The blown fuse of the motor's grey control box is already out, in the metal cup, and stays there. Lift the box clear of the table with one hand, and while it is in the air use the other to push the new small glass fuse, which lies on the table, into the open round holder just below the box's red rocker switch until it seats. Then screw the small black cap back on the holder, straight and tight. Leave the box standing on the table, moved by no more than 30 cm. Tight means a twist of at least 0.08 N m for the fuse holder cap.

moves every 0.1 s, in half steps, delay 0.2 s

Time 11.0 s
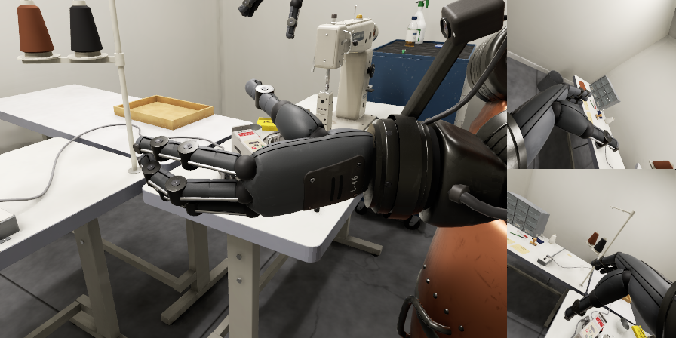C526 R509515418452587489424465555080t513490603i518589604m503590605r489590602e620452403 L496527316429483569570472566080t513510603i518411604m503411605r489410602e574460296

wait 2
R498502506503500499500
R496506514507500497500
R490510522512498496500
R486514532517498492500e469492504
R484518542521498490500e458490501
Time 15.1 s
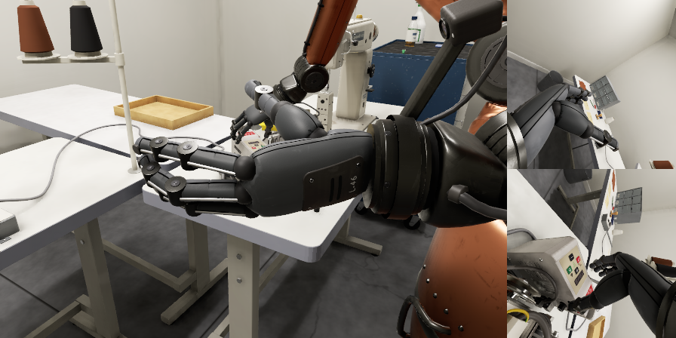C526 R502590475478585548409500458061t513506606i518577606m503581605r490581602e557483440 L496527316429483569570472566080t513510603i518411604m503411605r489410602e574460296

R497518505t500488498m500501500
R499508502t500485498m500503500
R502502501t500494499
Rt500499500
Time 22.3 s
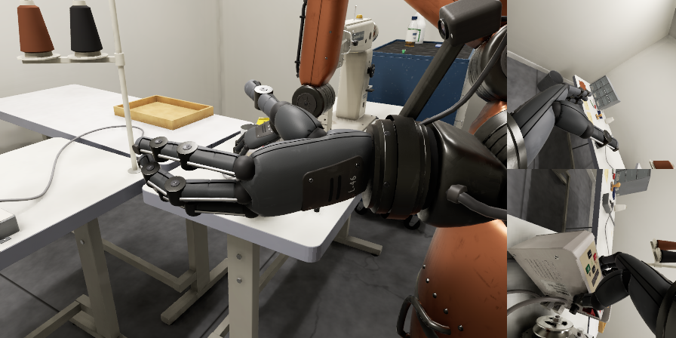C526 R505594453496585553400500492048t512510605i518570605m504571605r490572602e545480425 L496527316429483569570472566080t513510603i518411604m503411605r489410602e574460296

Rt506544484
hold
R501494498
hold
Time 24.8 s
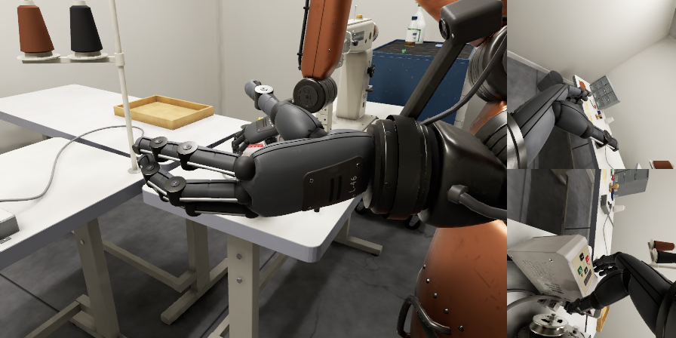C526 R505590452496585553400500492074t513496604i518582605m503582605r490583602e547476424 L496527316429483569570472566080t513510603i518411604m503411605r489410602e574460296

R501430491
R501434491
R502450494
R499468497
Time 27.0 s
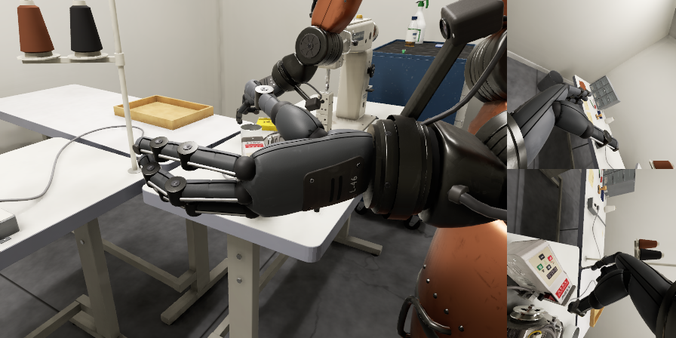C526 R505569452496588548400498496042t513501601i513575600m505537563r492534556e566461420 L496527316429483569570472566080t513510603i518411604m503411605r489410602e574460296

R500490565470522506500t501511493i501490496
R500490565471524505500t500510497i501490499
R502492563473526504500t500506499i500495500
R500494558477526502500i500496500
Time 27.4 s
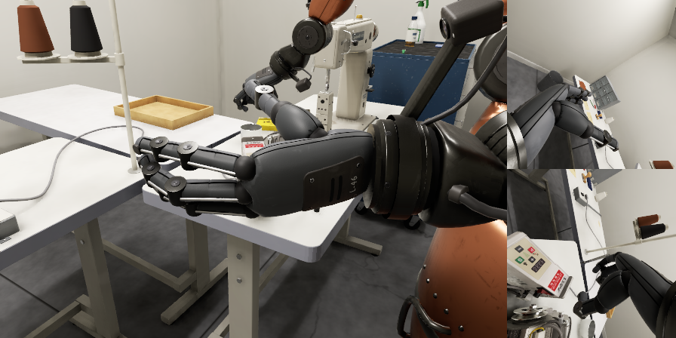C526 R505568465499596528401495512023t514514591i514562592m505537563r492534556e570463427 L496527316429483569570472565080t513510603i518411604m503411605r489410602e574460296

R502496552481524500500
R503494547484524499500
R502492552484526502500t500502500
R500492555484530502500t500501500
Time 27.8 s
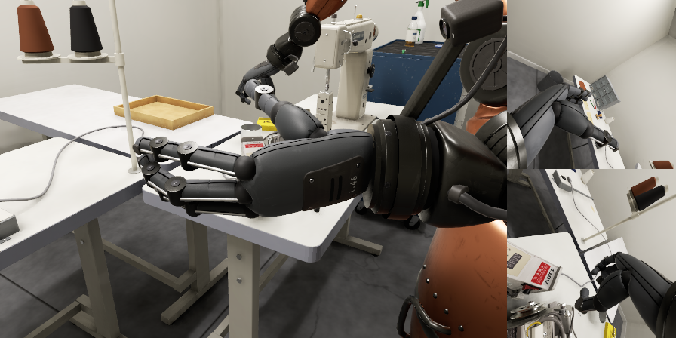C526 R505567476503599513405499531018t514517590i514559592m505537563r492534556e577469437 L496527316429483569570472565080t513510603i518411604m503411605r489410602e574460296

R500494555486534500500t500503499i501496498m500500499r500500499
R499496552488536500500t500502500i500500499r500501500e490516512
R500496550493538500500i500501500r500501500e483514508
R500494548493538500500r500500501
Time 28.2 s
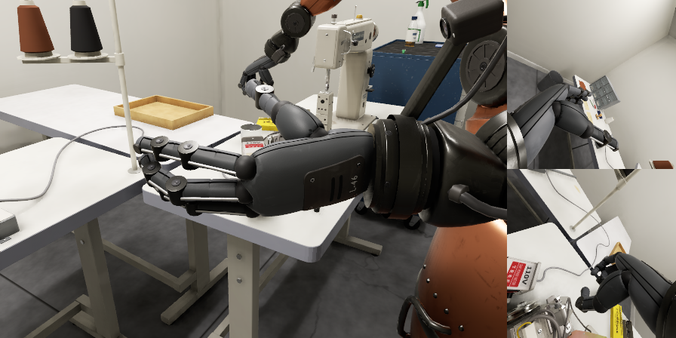C526 R505565488505600501416503553014t514520590i515557590m505537562r492534555e578474443 L496527316429483569570472566080t513510603i518411604m503411605r489410602e574460296

R501494546494538501500
R503496543499538502500
R503498540501538503500
R502496537499538504500
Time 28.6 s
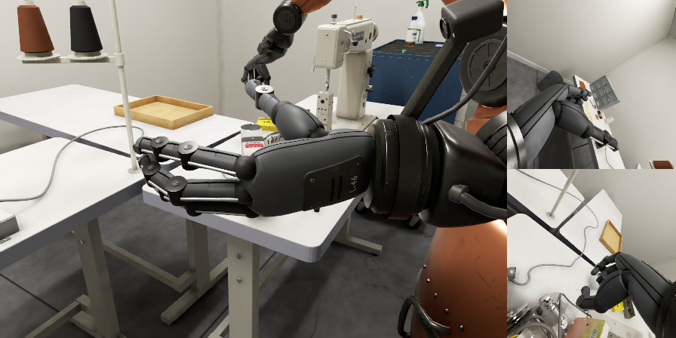C526 R505565498503600496434506575015t514520590i514559591m505537562r492534556e574476443 L496527316429483569570472566080t513510603i518411604m503411605r489410602e574460296

R503498535501538506500
R503498535504538505500
R502498533504538505500
R503498528503536507500
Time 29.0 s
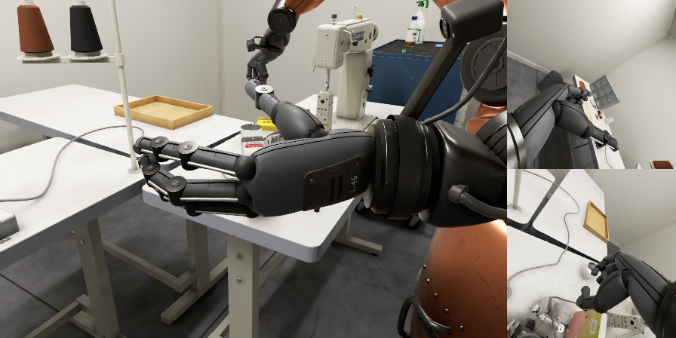C526 R505564506498600496458503591015t514520590i514559591m505537562r492534556e568478442 L496527316429483569570472566080t513510603i518411604m503411605r489410602e574460296

R504500527503536509500
R504500527506538509500
R502500525506538509500
R504500524506536509500e481514500
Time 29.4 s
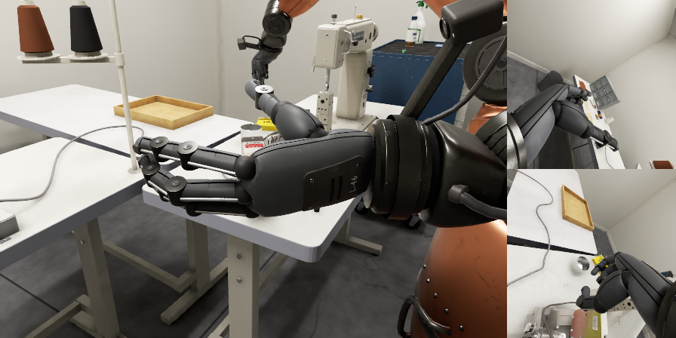C526 R506565511492600498481500598015t514520590i514559591m505537562r492534556e564479442 L496527316429483569570472566080t513510603i518411604m503411605r489410602e574460296

R505502522507536512500e483514501
R506502520507536512500
R504500519507538512500
R503502517507536512500
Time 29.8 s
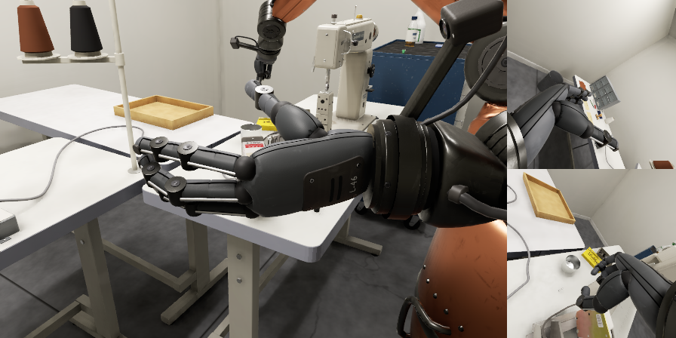C526 R506565517484598507513495599015t514520590i514559591m505537562r492534556e558483441 L496527316429483569570472566080t513510603i518411604m503411605r489410602e574460296

R503502517507536512500
R505504518505536511500
R503504517507536512500
R503504514506536513500
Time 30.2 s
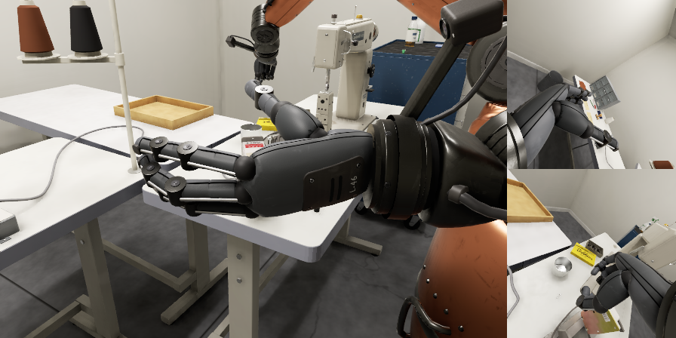C526 R507565521479596516540494592015t514520590i514559591m505537562r492534556e554487440 L496527316429483569570472566080t513510603i518411604m503411605r489410602e574460296

R502504511506536513500
R504504512504536512500
R504504512504536512500
R504504512506536513500
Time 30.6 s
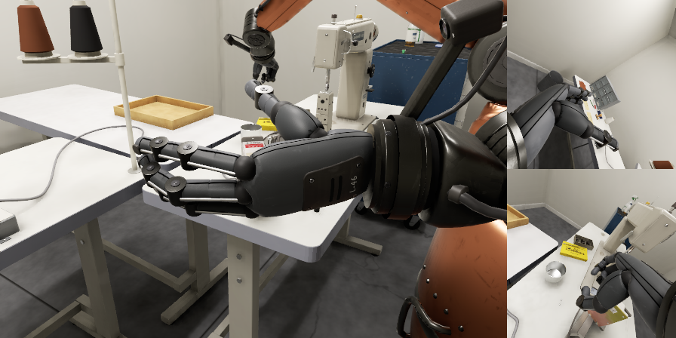C526 R507566525475593526563496577015t514520590i514559591m505537562r492534556e550492441 L496527316429483569570472566080t513510603i518411604m503411605r489410602e574460296

R503506509506536513500
R503506509504536512500
R503504509504536512500
R503506509504536512500
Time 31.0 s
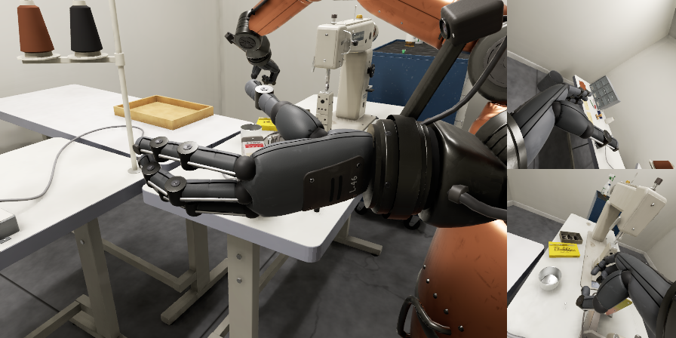C526 R508568527474590535582501557015t514520590i514559591m505537562r492534556e546499442 L496527316429483569570472566080t513510603i518411604m503411605r489410602e574460296

R503506509504534512500
R503504509502530511500
R503502507502524508500
R502504504501516506500
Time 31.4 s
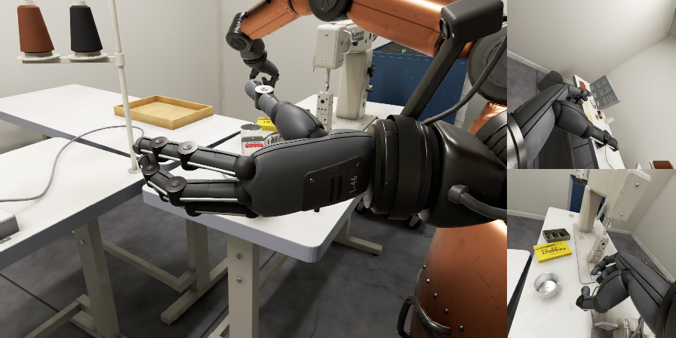C526 R509569530476587544594508534015t514520590i514559591m505537562r492534556e544508444 L496527316429483569570472566080t513510603i518411604m503411605r489410602e574460296

R502502501501508503500
hold
hold
hold
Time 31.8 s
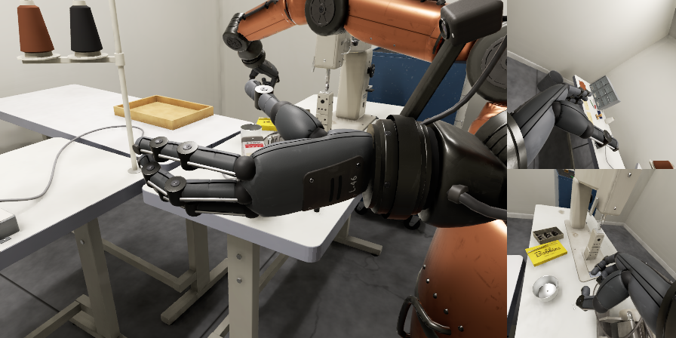C526 R509569530477586546596511527015t514520590i514559591m505537562r492534556e544512444 L496527316429483569570472566080t513510603i518411604m503411605r489410602e574460296

hold
hold
R500498500
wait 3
R500504500 L500506500
R500516500e503518502 L500516500e500518500
R500530500e503532502 L500530500e503532499
R502542501e502542501 L501542498e500542500
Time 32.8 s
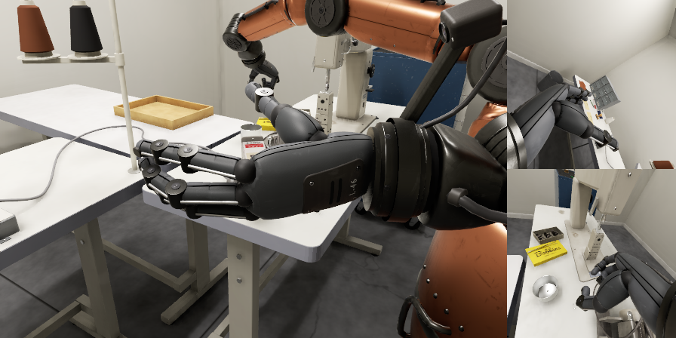C526 R509571530477586546596511527015t514520590i514559591m505537562r492534556e544514445 L496529316429483569570472565080t513510603i518411604m503411605r489410602e573462296

R500548500e500546500 L501550498e491546503
R500550500e500546500 L500550500e491548503
R500544500e500542500 L500544500e497544501
R502538501e500540500 L502538501e501540498
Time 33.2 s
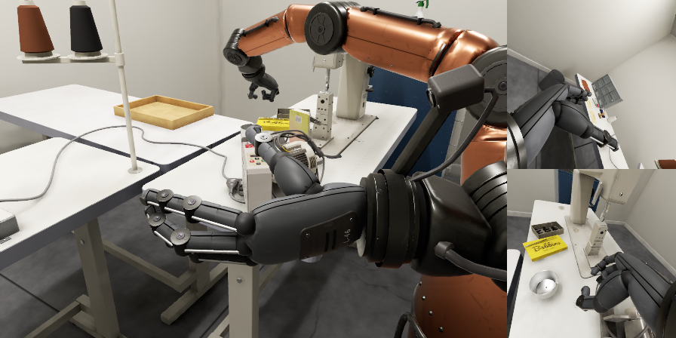C526 R509580530477586546596511527015t514520590i514559591m505537562r492534556e544521445 L496538316429483569570472566080t513510603i518411604m503411605r489410602e572469296

R501536498e500538500 L503536499e504538498
R500540500e500540500 L500540500e500540500
R500538500e500540500 L500538500e500540500
R500536500e500538500 L500536500e503538499
